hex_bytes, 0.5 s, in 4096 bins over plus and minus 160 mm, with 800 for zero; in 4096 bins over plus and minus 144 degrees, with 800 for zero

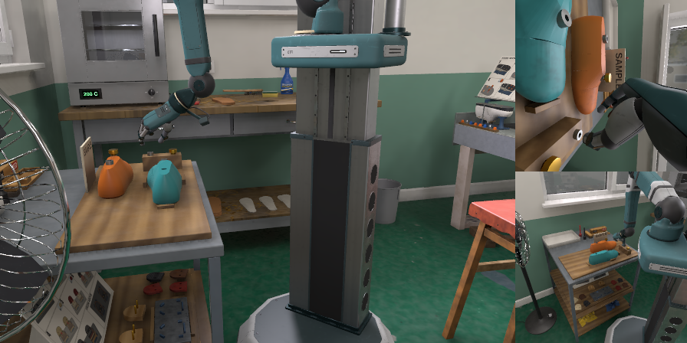R -324 253 1222, -39 77 51, -80 -1 -59, 29, tips 15 15 124, 16 73 126, 6 43 74. Base. Camera 369, 0 28 96, 100 1 0

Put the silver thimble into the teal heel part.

79777EA087EC7567DDCD57FE8357F58027BB7F28017FF7F0800800800
